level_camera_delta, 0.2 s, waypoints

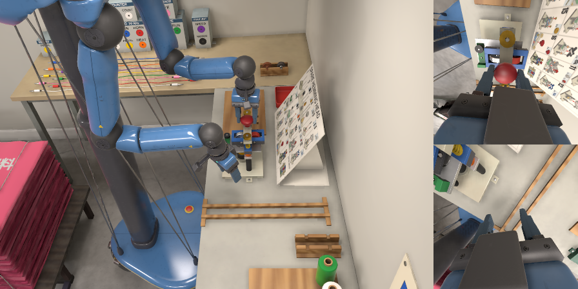R -48 1022 914, 20 97 17, 64 0 -77, 60. L 22 955 1114, 0 100 0, 98 0 -18, 49. Base. Camera 1175, -6 69 72, 100 9 0

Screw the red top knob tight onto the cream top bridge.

L500500500500558500487 B500500500
